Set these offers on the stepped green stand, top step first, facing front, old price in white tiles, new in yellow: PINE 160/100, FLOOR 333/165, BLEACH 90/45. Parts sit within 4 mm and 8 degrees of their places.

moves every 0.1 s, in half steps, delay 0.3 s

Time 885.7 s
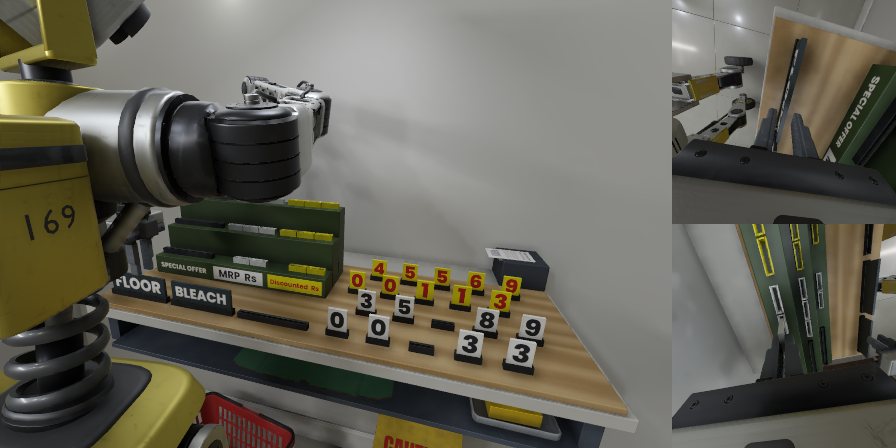C516 R448526472500600500473500404005e486487413 L392574419500600500527500596022e326491412

hold
hold
R500508500
R500514500
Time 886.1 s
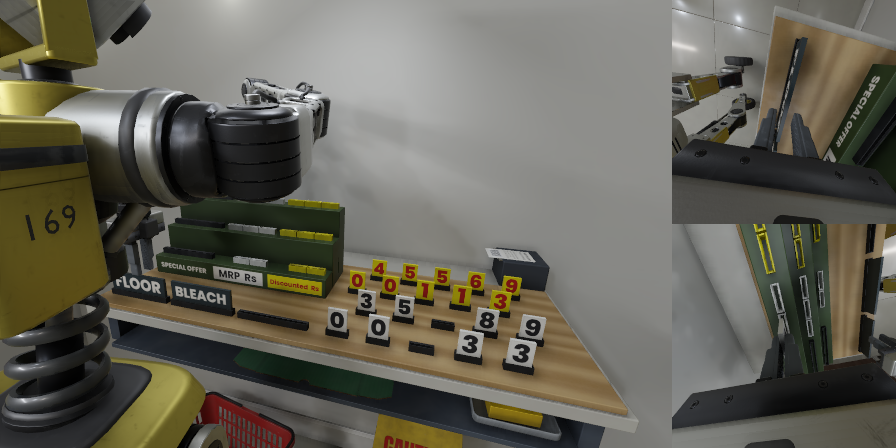C516 R448527473500600500473500404005e486488413 L392574419500600500527500596022e326491411

R500520500e506502500
R500522500
R500522500
R500520500
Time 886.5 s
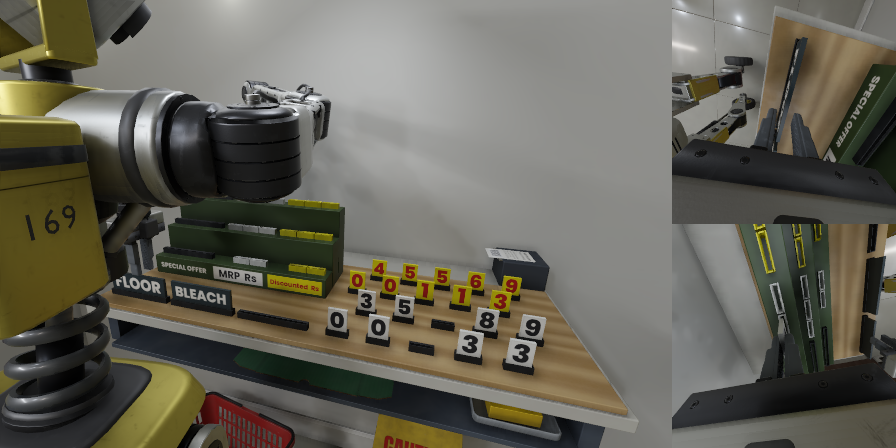C516 R448529473500600500473500404005e486489413 L392574419500600500527500596022e326491411

R501512502
hold
hold
hold
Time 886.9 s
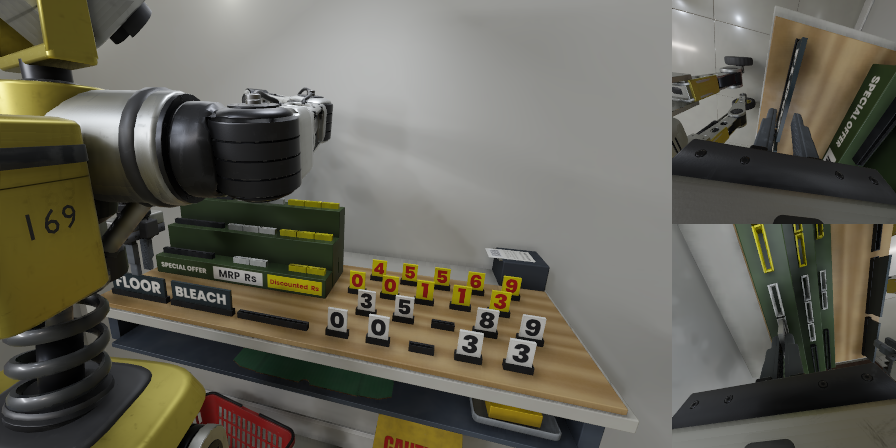C516 R448533473500600500473500404005e487490413 L392574419500600500527500596022e326491411

hold
R501500502502500499517
hold
hold
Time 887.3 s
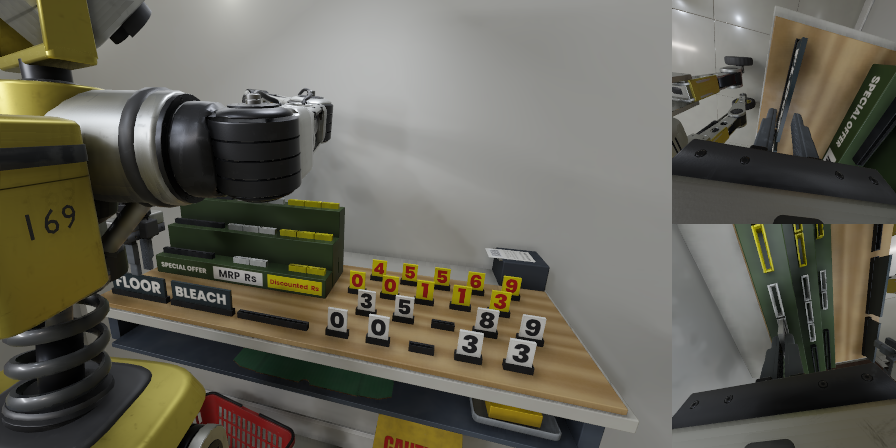C516 R448533473500600500473499404005e487490413 L392574419500600500527500596022e326491411

hold
R499492498
R499476498
R505464490
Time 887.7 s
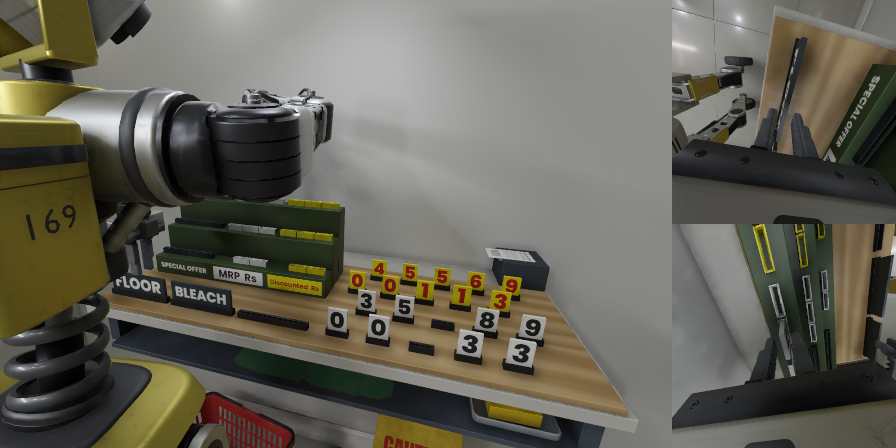C516 R448533473500600500473500404022e488490413 L392574419500600500527500596022e326491412

R516462476500500503500
R530476455501500504500
R545500432501500507500
R554520416501500507500
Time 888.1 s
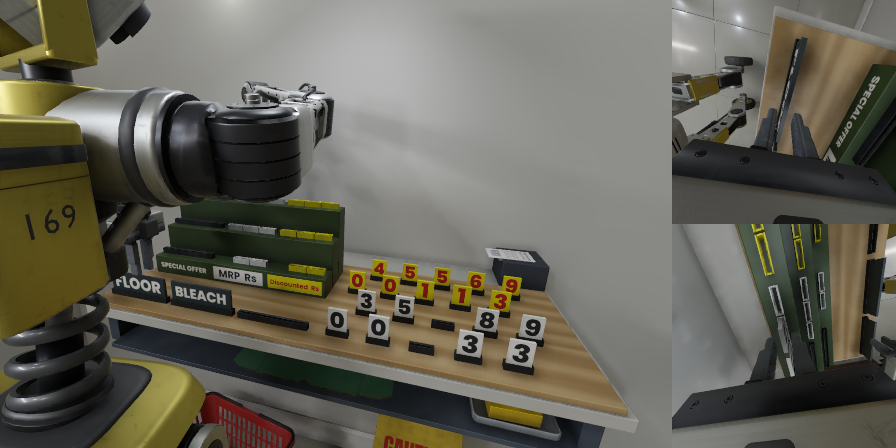C516 R449528471500600500473500404022e488488413 L392574419500600500527500596022e326491412

R558532411501500507500e615524453
R558538411501500507500
R558544411498500507500
R558546411498500507500
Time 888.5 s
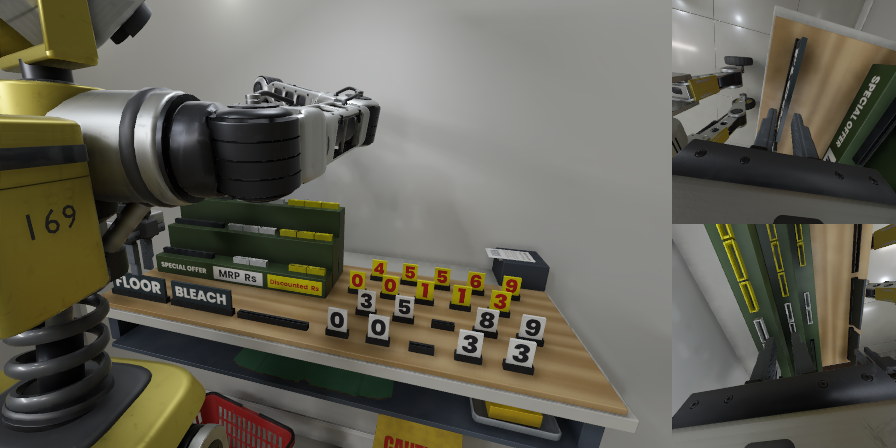C516 R459529457495600502473501404022e509490408 L392574419500600500527500596022e326491411

R556546412501500507500
R555546413501500507500
R555548413501500507500
R554552416501500507500
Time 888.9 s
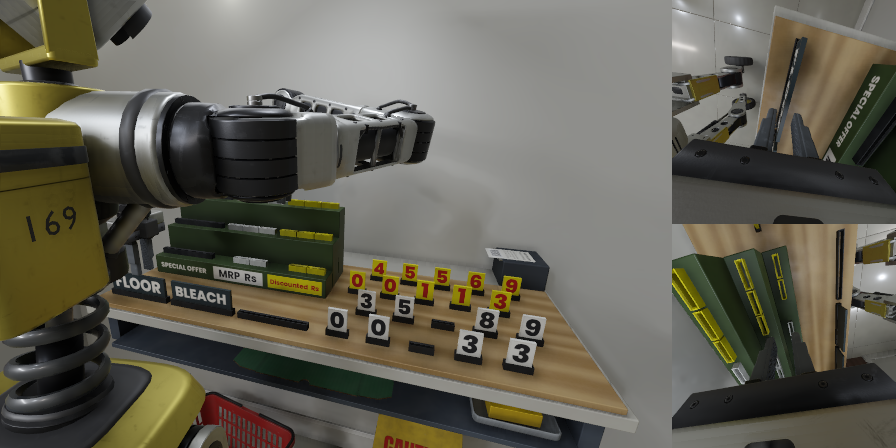C516 R471538438490599503473500404022e530496395 L392574419500600500527500596022e326491411

R554552416501500507500
R554552416501500507500
R553552417501500507500
R551556419501500507500
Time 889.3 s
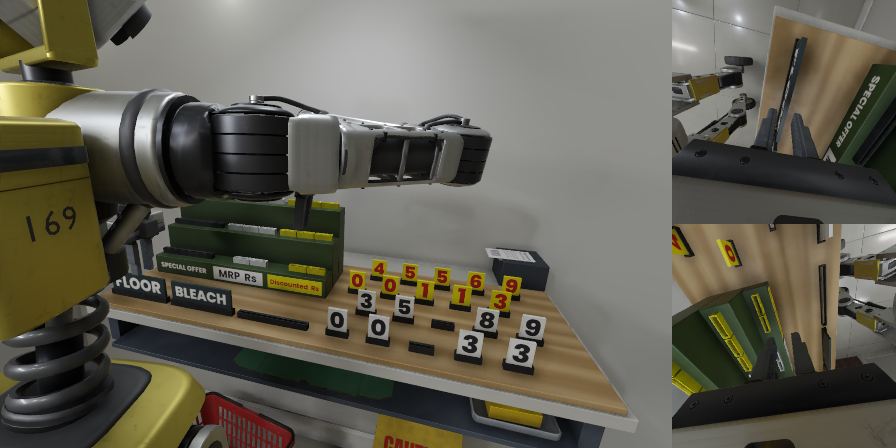C516 R483548419485599505473501404022e546502375 L392574419500600500527500596022e326491411

R551558419501500507500
R549560426500500506500
R542560435500500506500
R532552451501500504500
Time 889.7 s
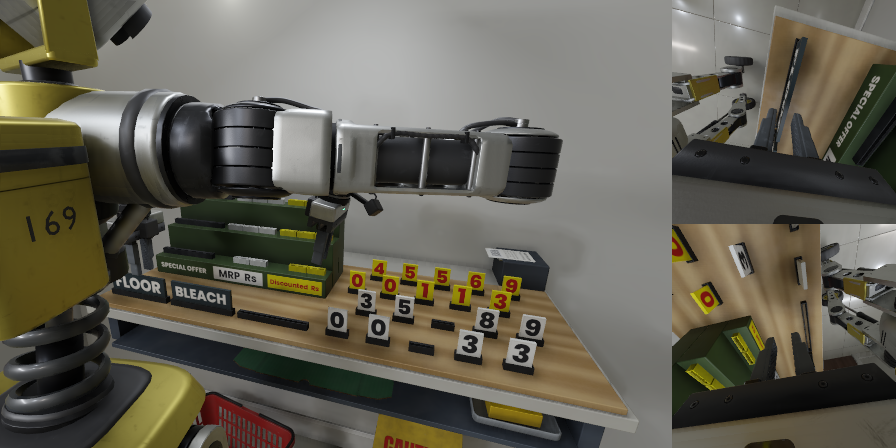C516 R494560402480598507473501404022e554504348 L392574419500600500527500596022e326491411

R519540473501500504500
R508526488
hold
hold
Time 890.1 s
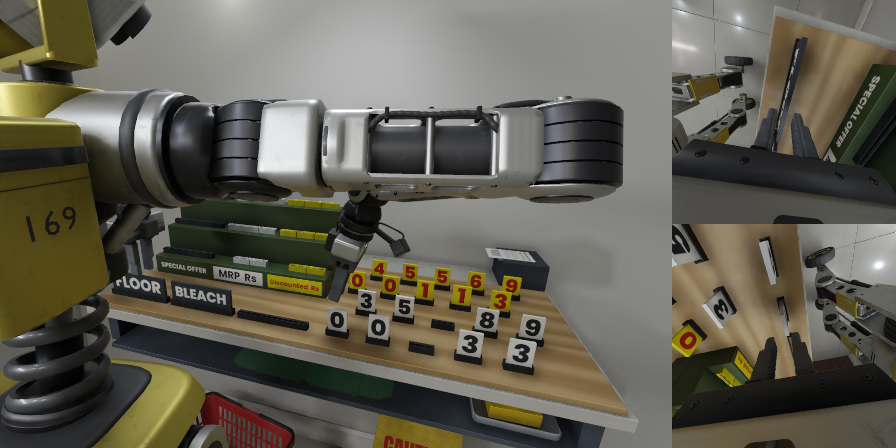C516 R502572389476597507473500404022e553499327 L392574419500600500527500596022e326491411

hold
R500518500
R500534500
R500534500
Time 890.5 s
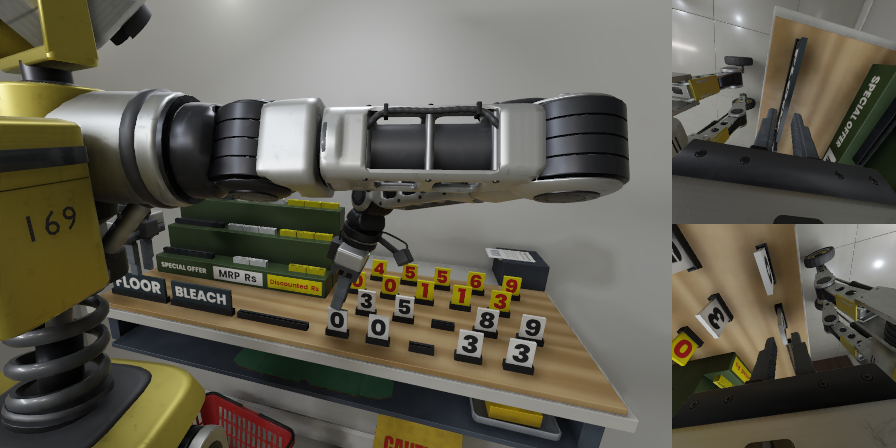C516 R503574388475597507473500404022e553498326 L392574419500600500527500596022e326491411

R501526502
R500514500
hold
hold
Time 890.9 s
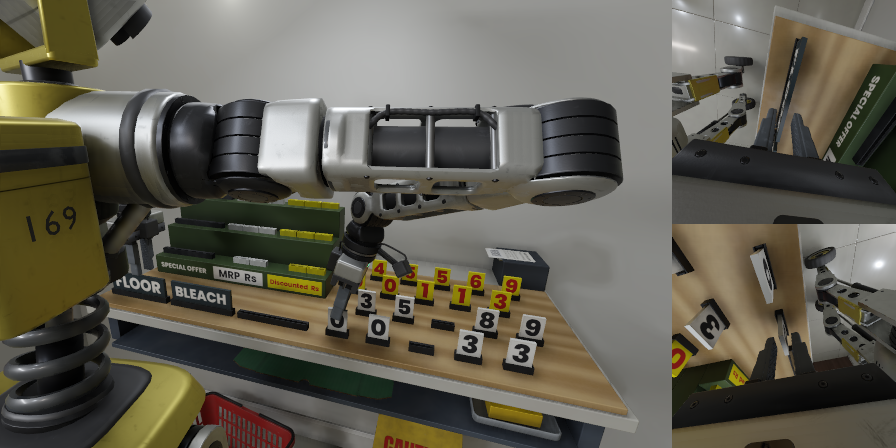C516 R503580388475597507473500404022e553499328 L392574419500600500527500596022e326491411

R500500500500500500478
hold
hold
hold
R500498500
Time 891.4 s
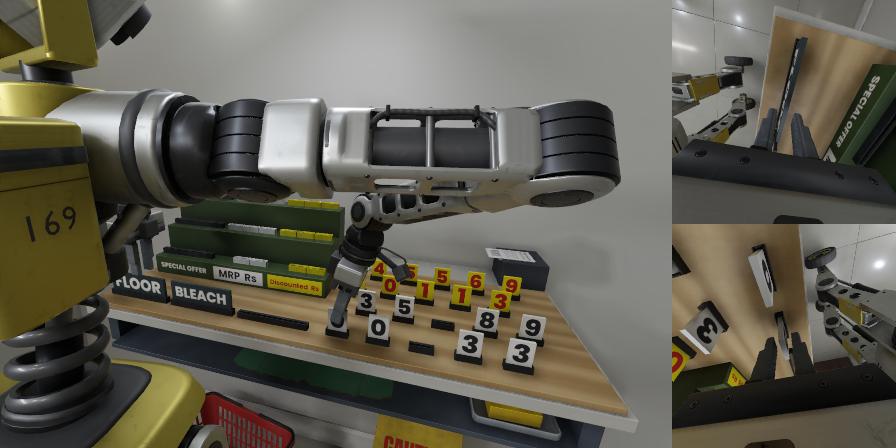C516 R503581388475597507473500404017e553500329 L392574419500600500527500596022e326491411

R500486500
R501470502
R497444508
R490422519
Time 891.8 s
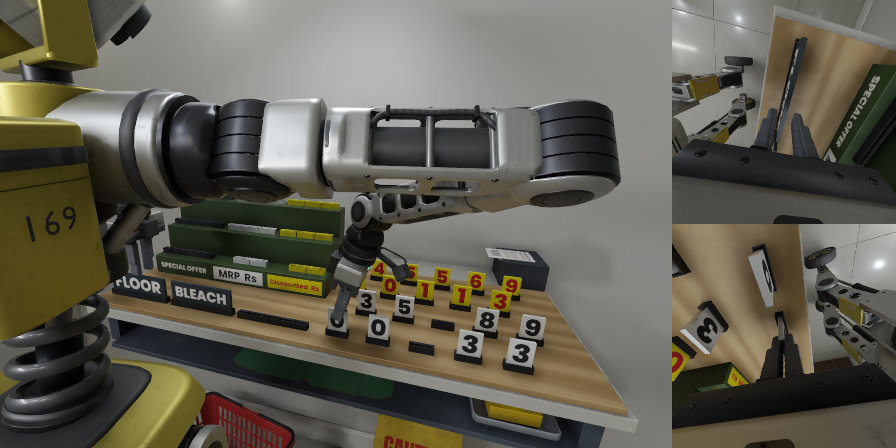C516 R503581388475597507473500404005e553500329 L392574419500600500527500596022e326491411

R479416537
R470420555
R464428568
R461436574e502514604
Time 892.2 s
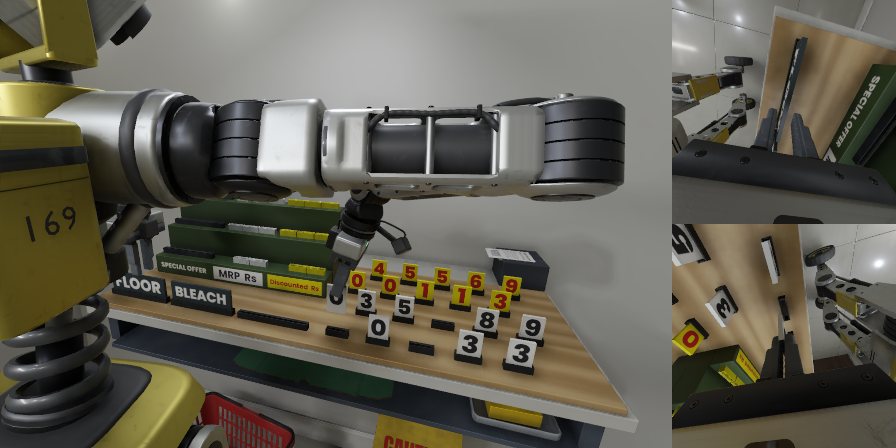C516 R502567391475597507472500404005e553499327 L392574419500600500527500596022e326491411

R459442578e493506609
R457446579e485498608
R456448580
R457450582
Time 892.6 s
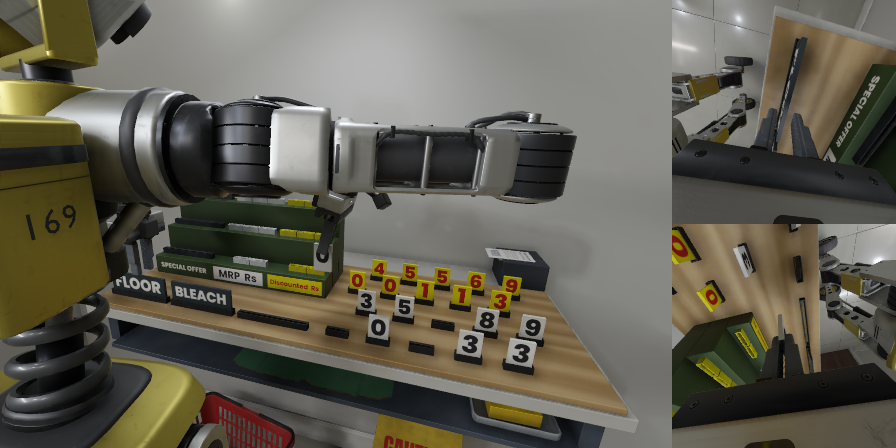C516 R494552406475597507473500404005e554502344 L392574419500600500527500596022e326491412

R456454583
R455456586
R455456586502500499500
R455460586
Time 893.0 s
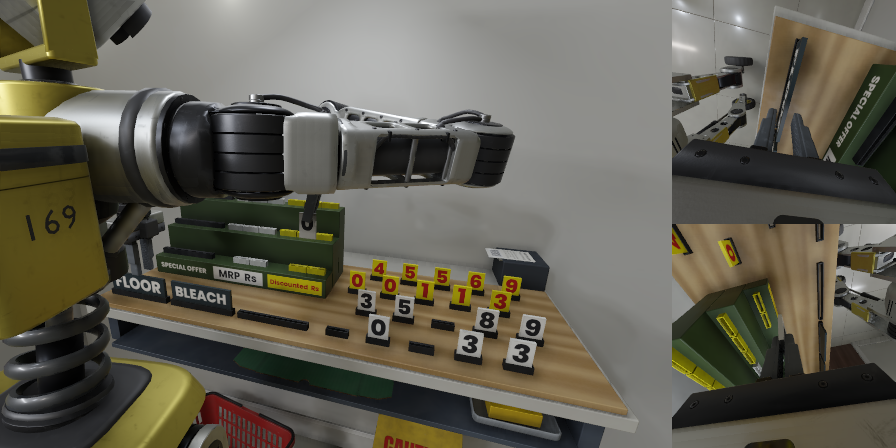C516 R484541423475597506473499404005e549501367 L392574419500600500527500596022e326491412

R454462587
R454464587e432476572
R452468589e427472565
R454472587e423474558
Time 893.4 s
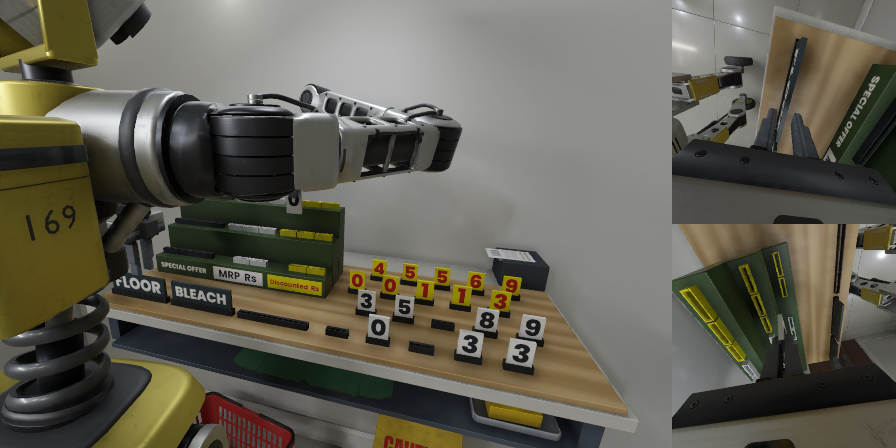C516 R475532442475597506473499404005e538498386 L392574419500600500527500596022e326491412

R457482582e424482550
R464494571
R477508546
R490516525
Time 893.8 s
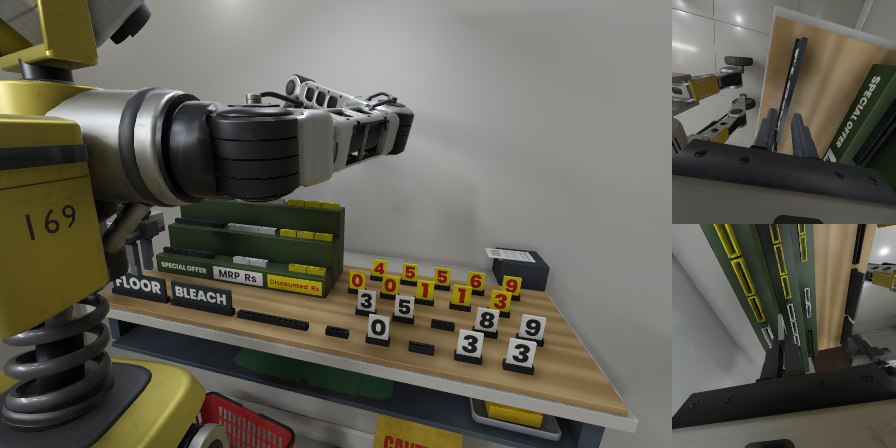C516 R464525461475597506473499404005e522493401 L392574419500600500527500596022e326491412

R498512510
hold
hold
hold
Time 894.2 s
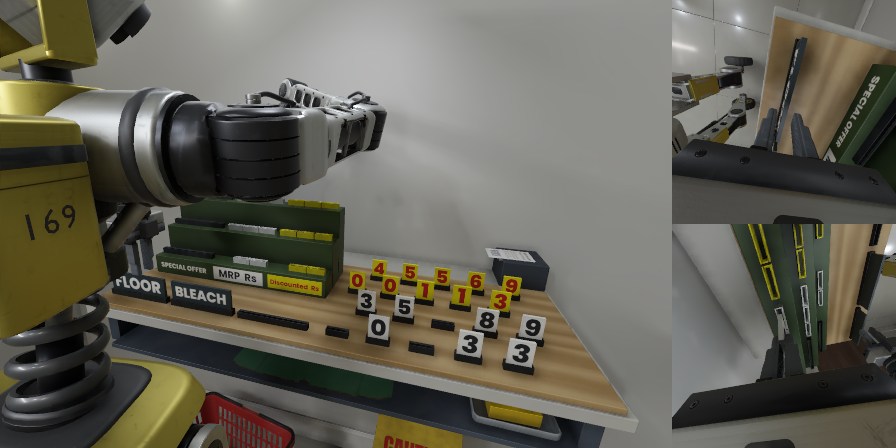C516 R460527469475597507473500404005e511492407 L392574419500600500527500596022e326491412

hold
hold
R502502499
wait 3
R500506500
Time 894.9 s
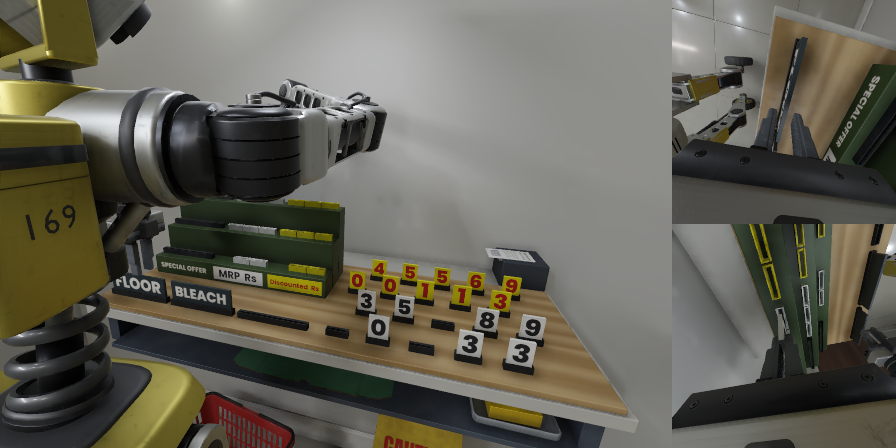C516 R460527469475597507473500404005e511492407 L392574419500600500527500596022e326491412

R500512500
R500520500
R500522500
R500522500
R500518500
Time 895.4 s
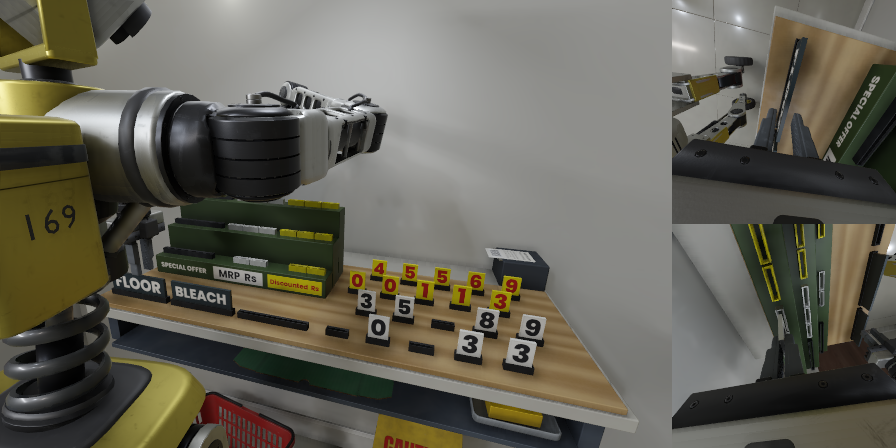C516 R460528469475597507473500404005e512493407 L392574419500600500527500596022e326491411

R502512499
hold
hold
hold
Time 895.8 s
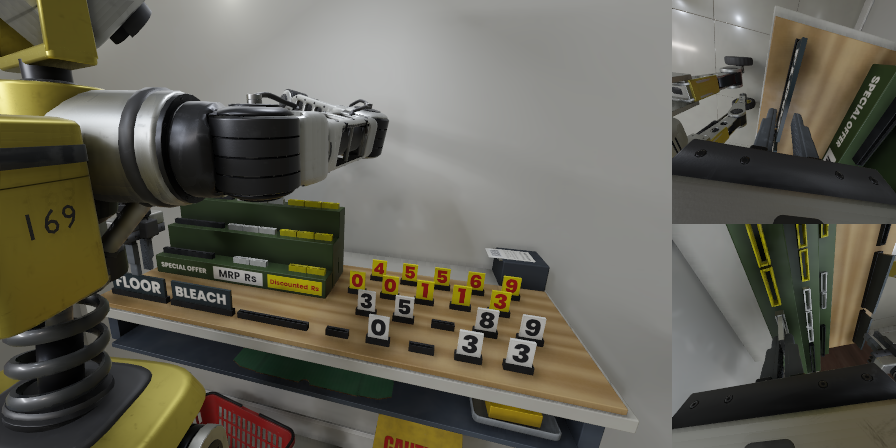C516 R460533469475597507473500404005e513496407 L392574419500600500527500596022e326491411

R501500502500500500517
hold
hold
hold
R499492498
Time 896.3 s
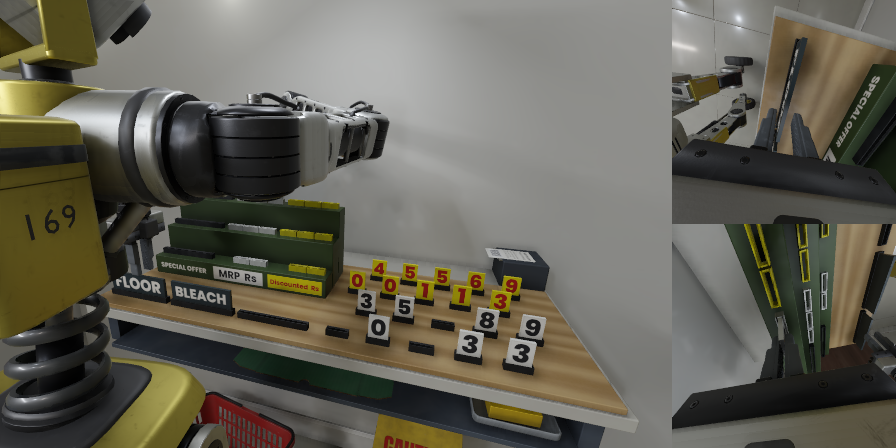C516 R460533469475597507473500404005e513496407 L392574419500600500527500596022e326491411

R499478498
R509466495
R525462489499500498500
R550472478499500496500
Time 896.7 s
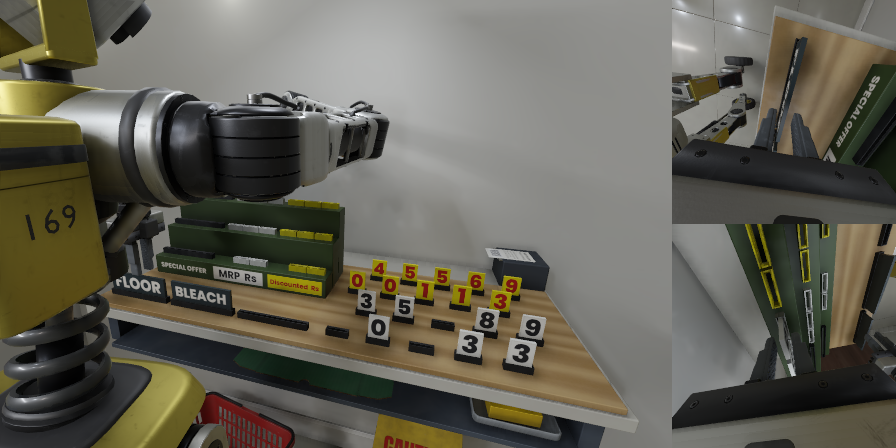C516 R460533469475597507473500404022e513496407 L392574419500600500527500596022e326491412

R576494463498500494500e558494466
R593512454498500494500e573506453
R597522453498500494500e572510446
R597530453498500494500
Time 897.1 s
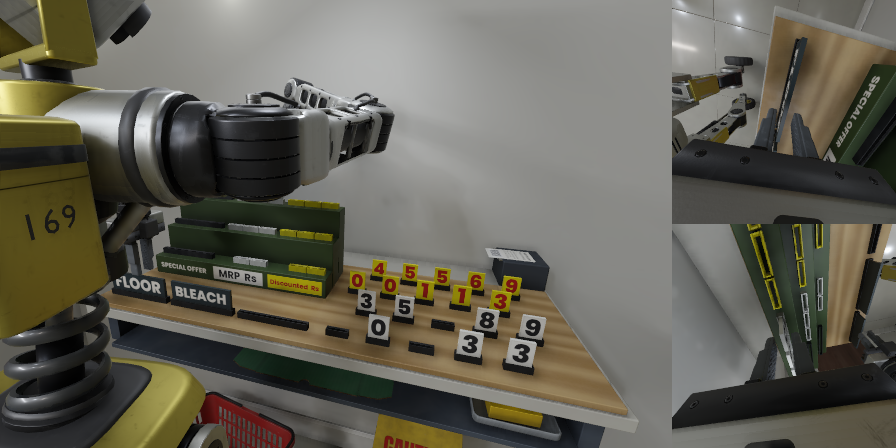C516 R465526467476597507473500404022e516493405 L392574419500600500527500596022e326491412

R596532455498500494500
R596534455498500494500
R596534455498498494500
R596536455498500494500
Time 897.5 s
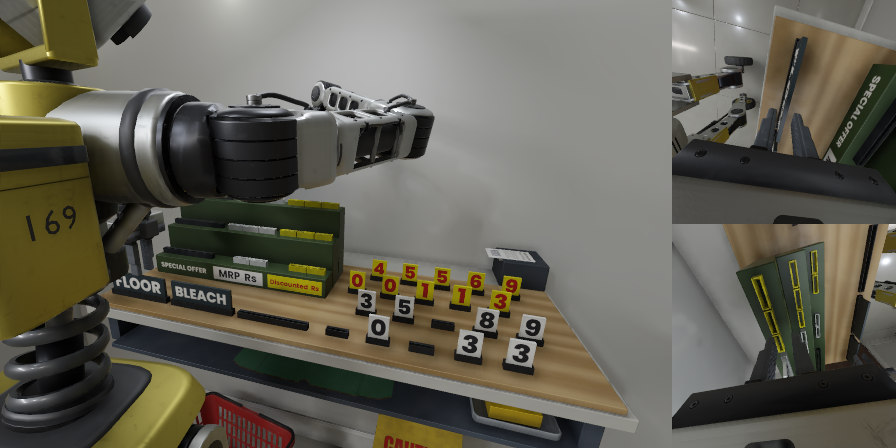C516 R486530457481598506473500404022e531495393 L392574419500600500527500596022e326491411

R593536454498500494500
R593538454498500494500
R594538456498500494500
R593540457498500494500e527504440
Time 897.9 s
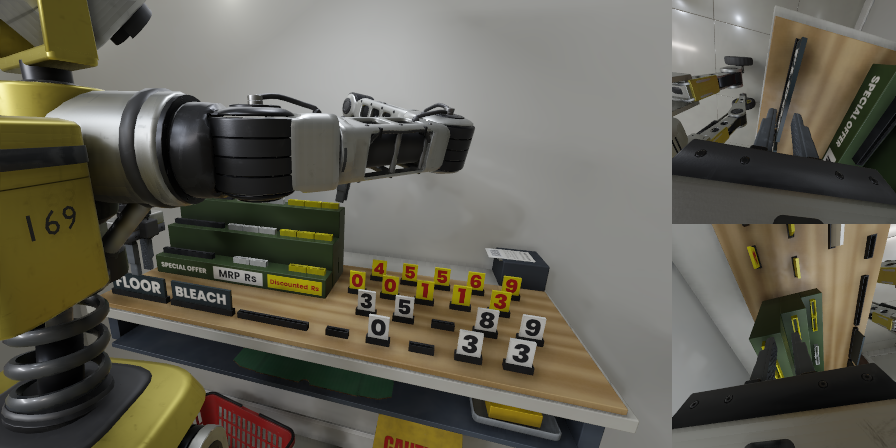C516 R507538447485599504473500404022e543499380 L392574419500600500527500596022e326491411

R591542456498500494500e521502442
R591542456499500493500e518504445
R593544457499500493500
R593544457498500494500
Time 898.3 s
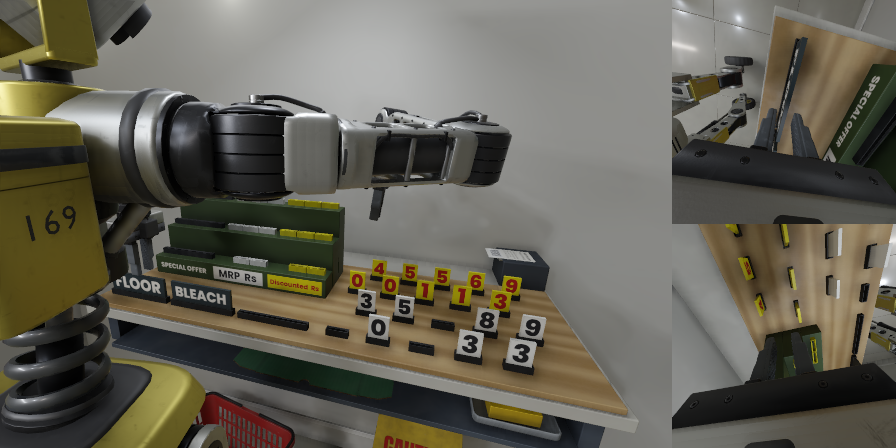C516 R527546437489599503473500404022e549501366 L392574419500600500527500596022e326491411

R591546456498500494500
R590548457499500493500
R588550458499500493500
R581552462498500494500
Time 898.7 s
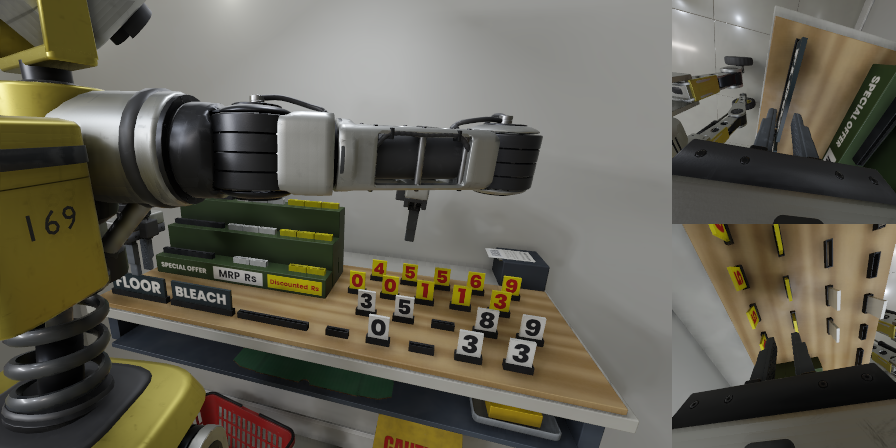C516 R547555428493600502473500404022e553503355 L392574419500600500527500596022e326491411

R571552466498500494500
R552546474
R529534485500500497500
R513520494500500497500
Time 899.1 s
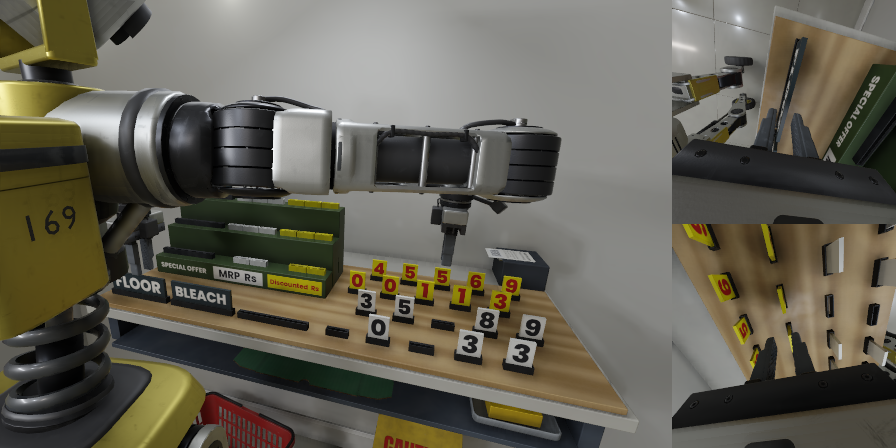C516 R565566419497600501473500404022e554504348 L392574419500600500527500596022e326491411

R504510499
hold
hold
hold
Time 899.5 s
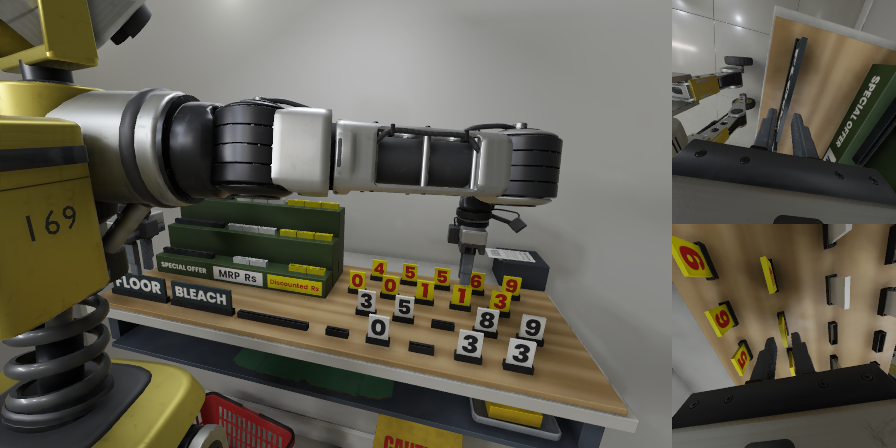C516 R573574415500600500473500404022e554505347 L392574419500600500527500596022e326491411

hold
hold
R498498501
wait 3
R498516501
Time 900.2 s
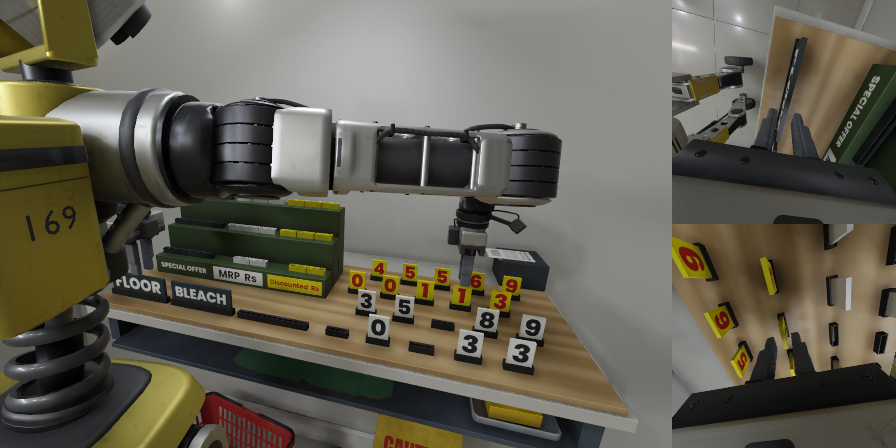C516 R573574415500600500473500404022e554505347 L392574419500600500527500596022e326491411

R498532501
R500534500
R502524499
R500514500
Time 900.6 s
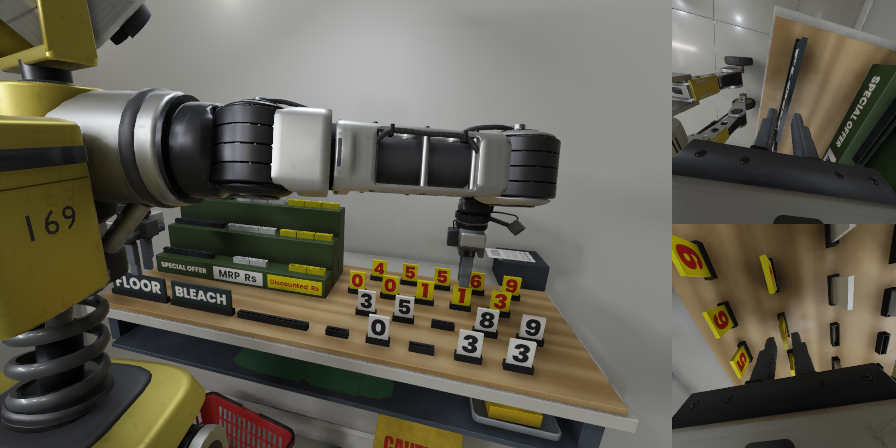C516 R573576415500600500473500404022e554505347 L392574419500600500527500596022e326491411

hold
hold
R500498500500500500478
hold
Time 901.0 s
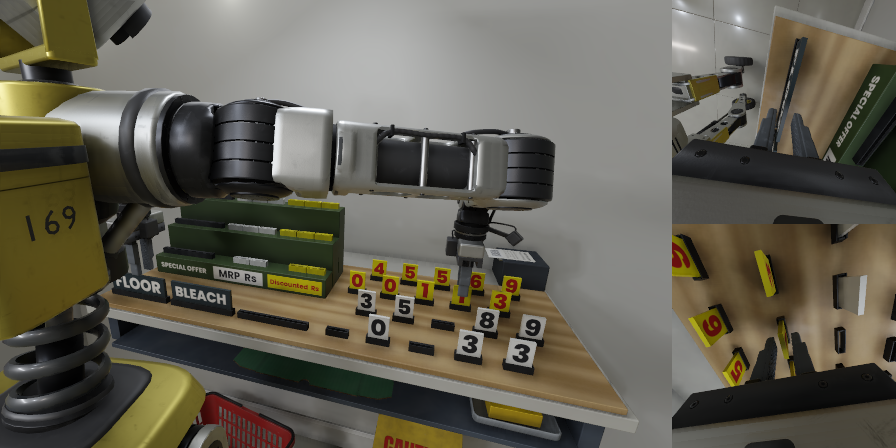C516 R573581415500600500473500404022e553506349 L392574419500600500527500596022e326491411

hold
hold
R500498500
R500484500
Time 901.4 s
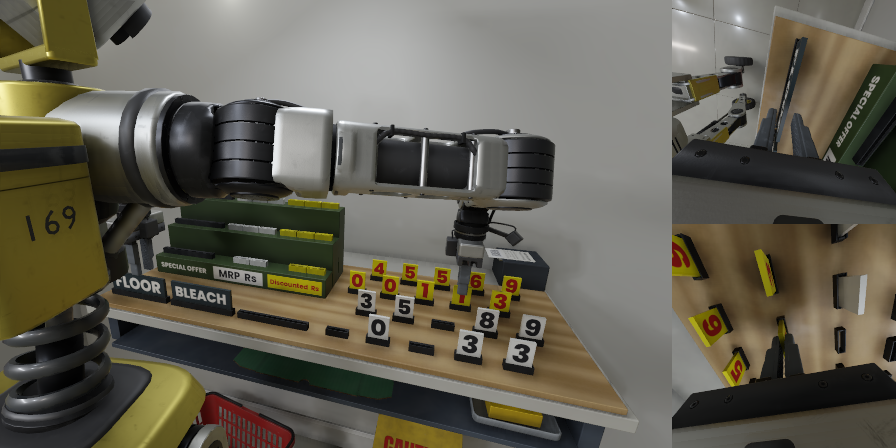C516 R573581415500600500473500404005e553506349 L392574419500600500527500596022e326491411

R500466500
R494438502
R484414509
R468404517
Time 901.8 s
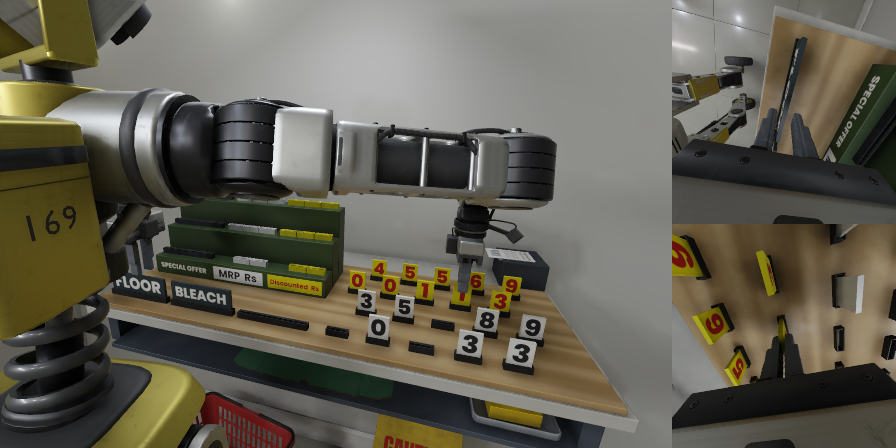C516 R573578415500600500473500404005e553506348 L392574419500600500527500596022e326491411

R450408525
R435418532e500486521
R426426537e496486532
R422434541e495490544
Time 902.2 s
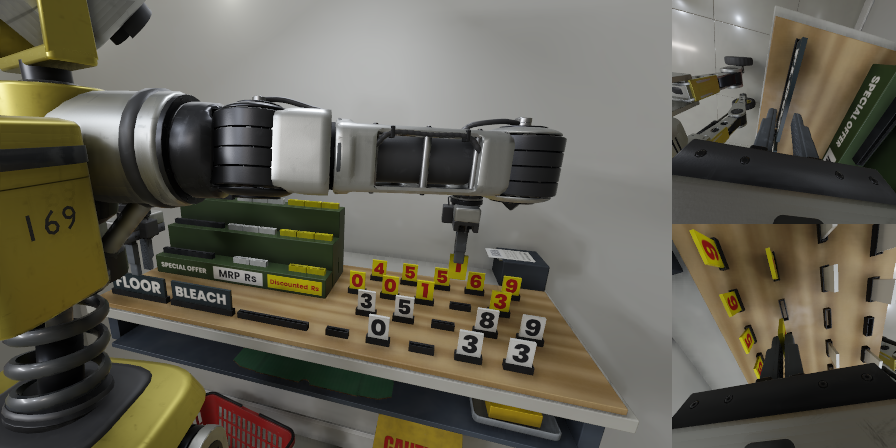C516 R568560418500600500473500404005e554503347 L392574419500600500527500596022e326491411

R417442542e489492552
R412448544e487488556 Le499500498
R410452546
R409456547
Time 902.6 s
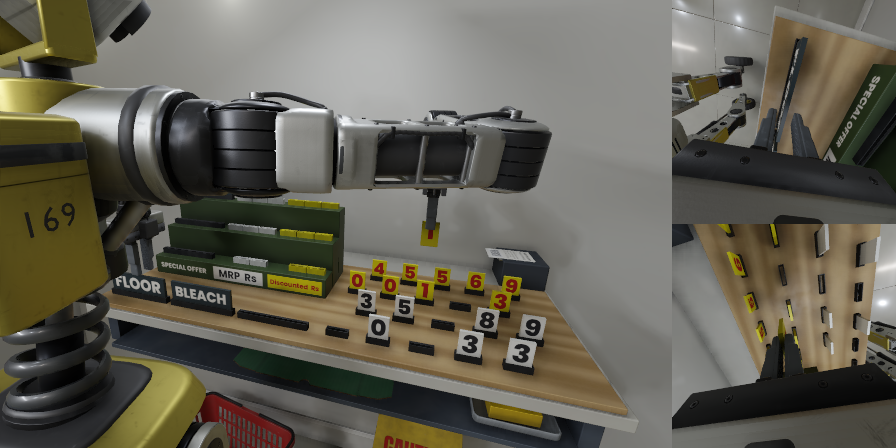C516 R552545426500600500473500404005e553501353 L392574419500600500527500596022e326491412

R407462548
R404468548
R404470548
R403474550e457480569
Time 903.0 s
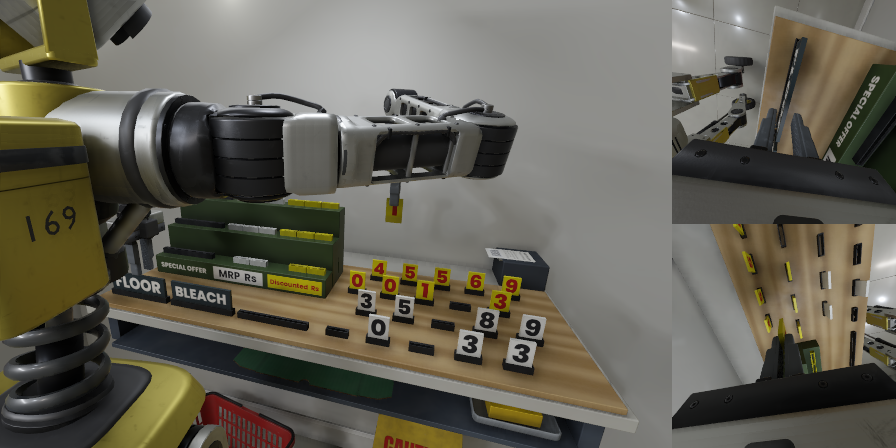C516 R532535436500600500473500404005e549498366 L392574419500600500527500596022e326491411

R403478550
R403482550e444474567
R401484551e437472565
R401488551e432474562
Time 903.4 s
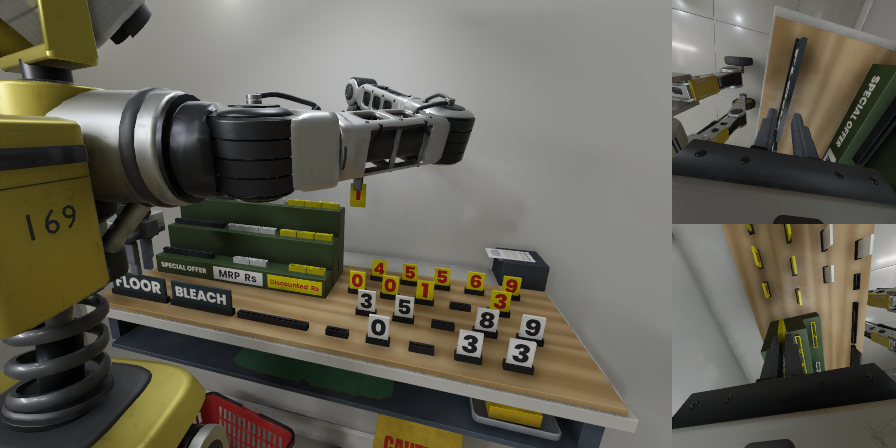C516 R511528447500600500473500404005e541495382 L392574419500600500527500596022e326491412

R403494550e428482557
R410500546
R420504539
R444508527
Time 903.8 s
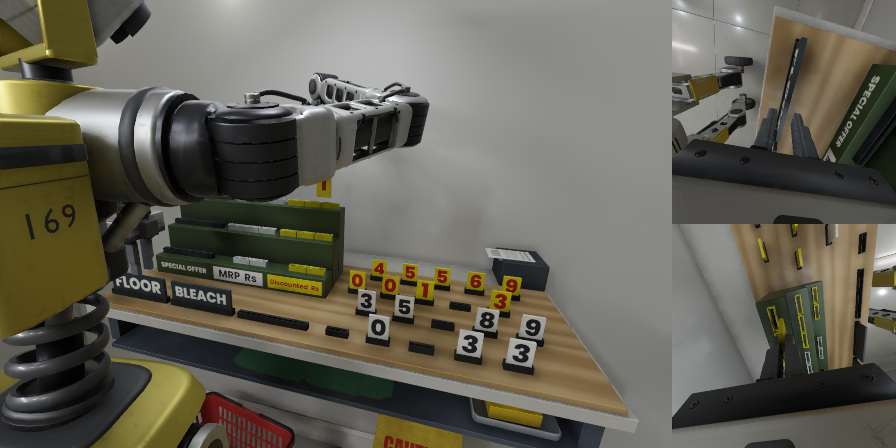C516 R490526457500600499473500404005e527490396 L392574419500600500527500596022e327491412

R469508516
R488506508
hold
hold
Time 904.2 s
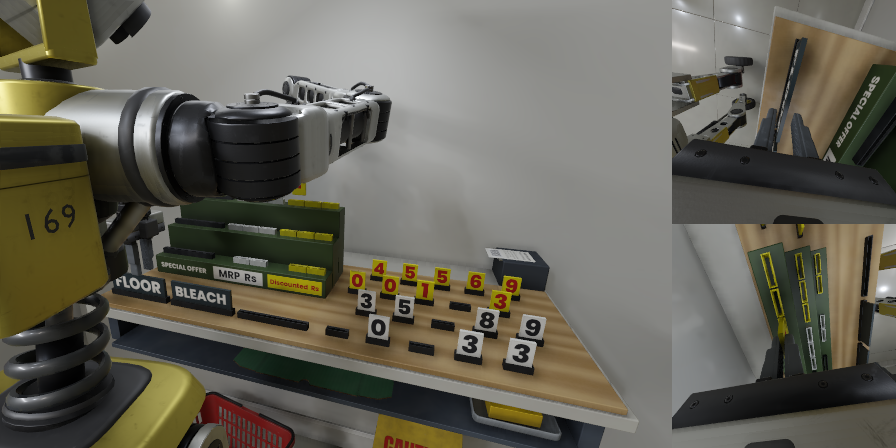C516 R475526465500600500473500404005e513488405 L392574419500600500527500596022e327491412

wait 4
R502500499
hold
hold
hold
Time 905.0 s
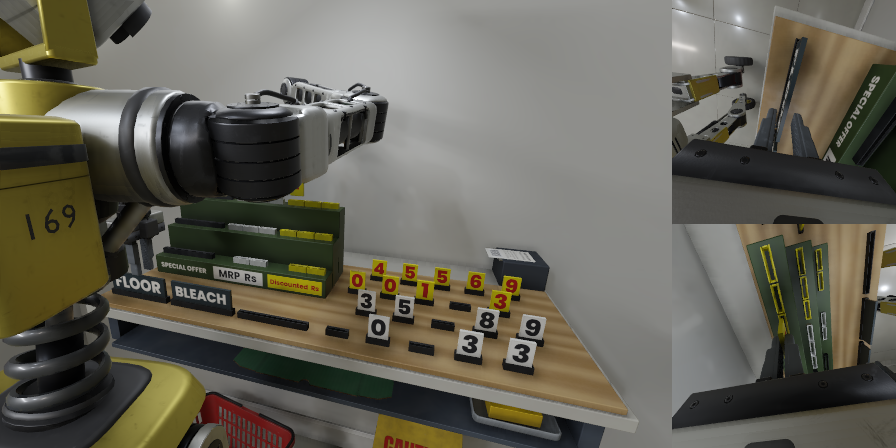C516 R474527465500600500473500404005e512489406 L392574419500600500527500596022e326491412

R497508500
R497514500
R500520500
R500522500
R500522500
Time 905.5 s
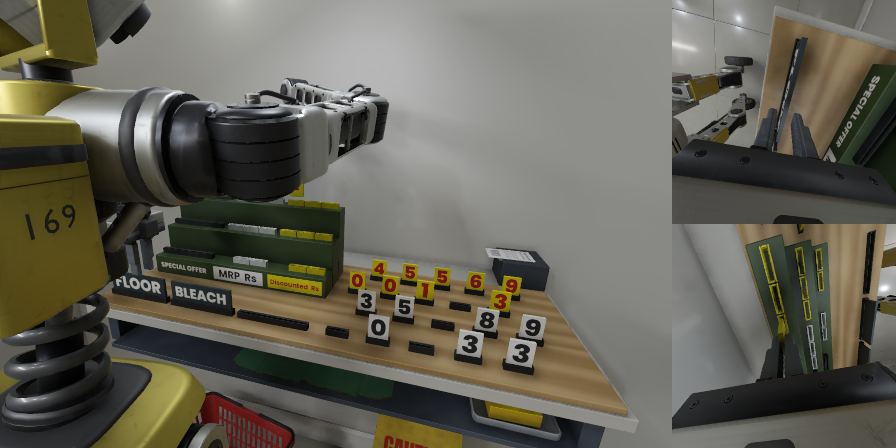C516 R474528465500600500473500404005e512489406 L392574419500600500527500596022e326491412

R500518500
R500512500
hold
hold
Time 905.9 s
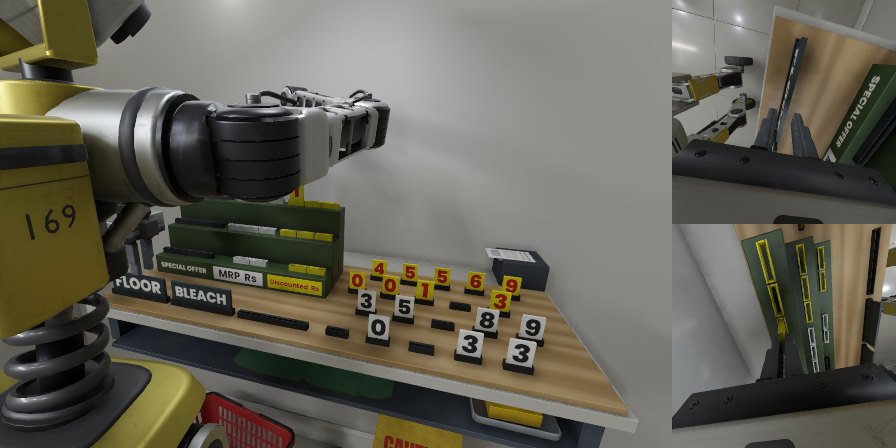C516 R474533465500600500473500404005e513491406 L392574419500600500527500596022e326491412

hold
hold
R500500500500500500517
hold
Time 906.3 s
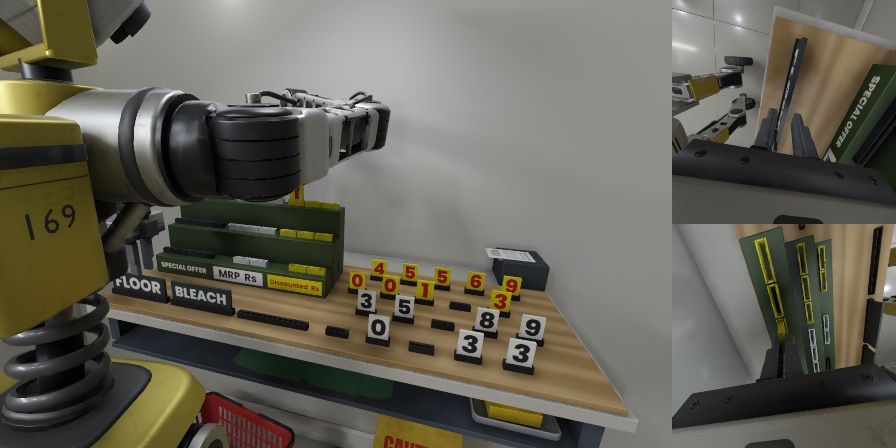C516 R474533465500600500473500404005e513492406 L392574419500600500527500596022e326491412

hold
hold
R500492500
R500478500
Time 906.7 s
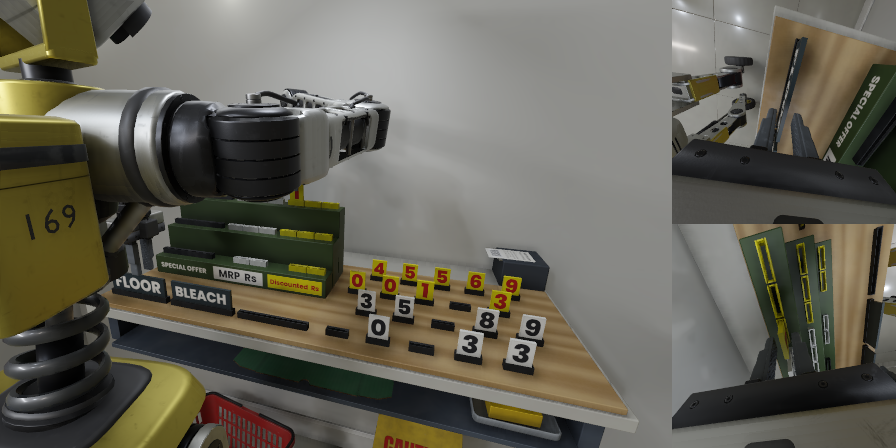C516 R474533465500600500473500404022e513492406 L392574419500600500527500596022e326491412

R505470493
R511470480
R529486460
R547510438e573504453
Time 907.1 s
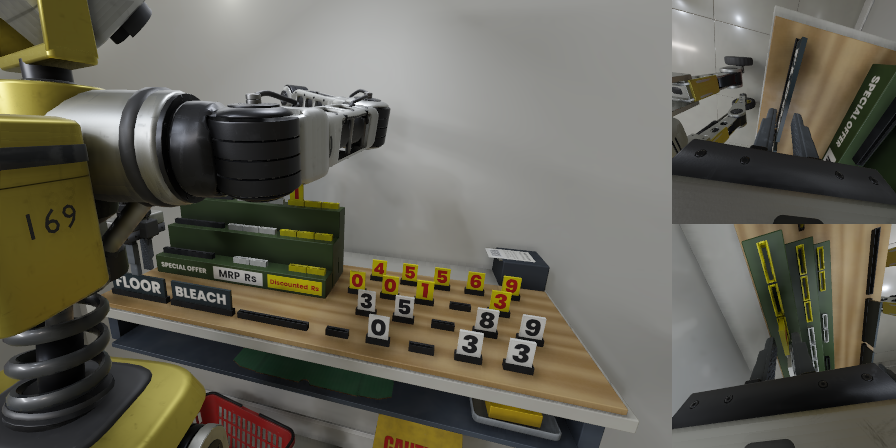C516 R474530465500600500473500404022e513491406 L392574419500600500527500596022e326491412

R559534425
R565548425
R566558433
R565566441
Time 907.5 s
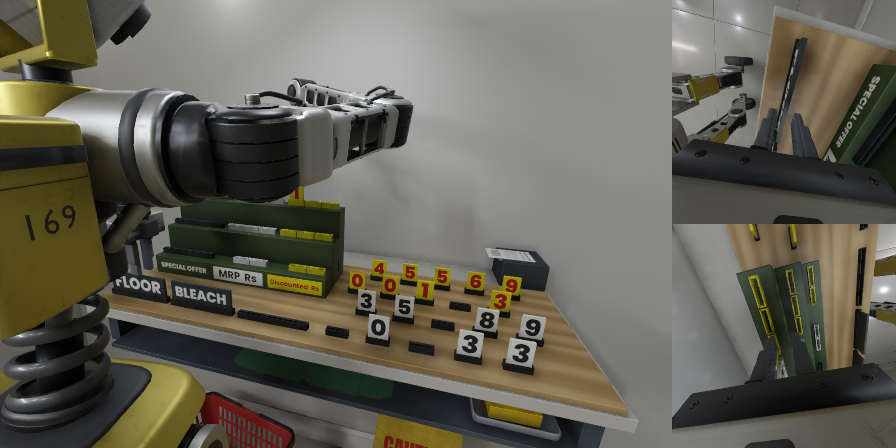C516 R482530455500600501473501404022e522490400 L392574419500600500527500596022e326491412

R566572448
R566578454
R564582464
R560586469
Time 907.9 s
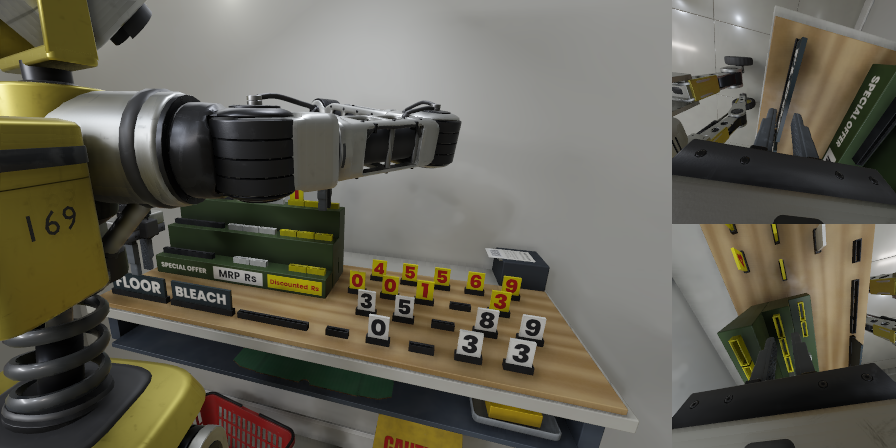C516 R496543441500600500473500404022e538497386 L392574419500600500527500596022e326491411

R554588477
R545584485e512516471
R532568491
R517546496
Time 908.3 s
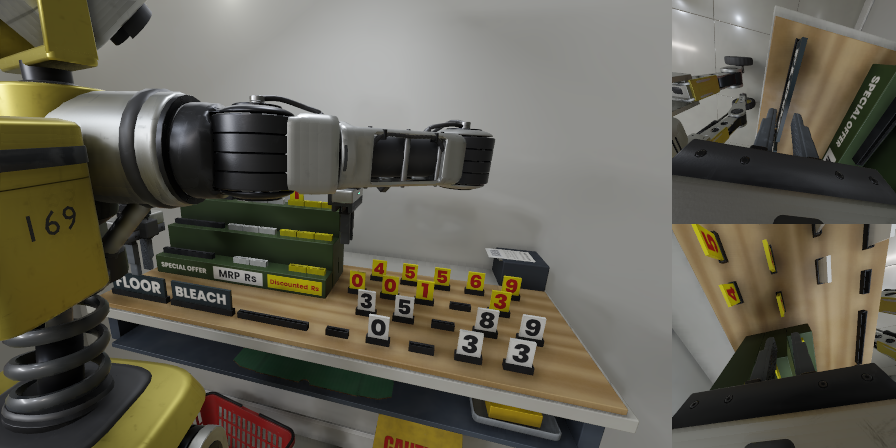C516 R509561433500600500473500404022e546504373 L392574419500600500527500596022e326491411

R506526498
hold
R500502500
hold
